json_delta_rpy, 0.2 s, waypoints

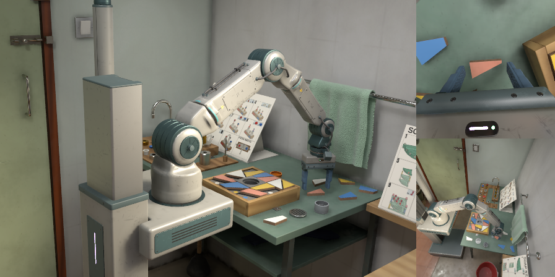R 653 -69 37, 0 -1 -100, -86 51 -1, 79. Base. Camera -771 -1030 717, 65 70 -29, 74 -67 3

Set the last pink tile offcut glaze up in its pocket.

{"arm": {"position": {"x": -0.9, "y": 0.0, "z": -4.1}, "rotation": {"roll": 0.0, "pitch": 0.0, "yaw": -0.5}}, "base": {"forward": 0.1, "left": 0.0, "turn_left": 0.0}}
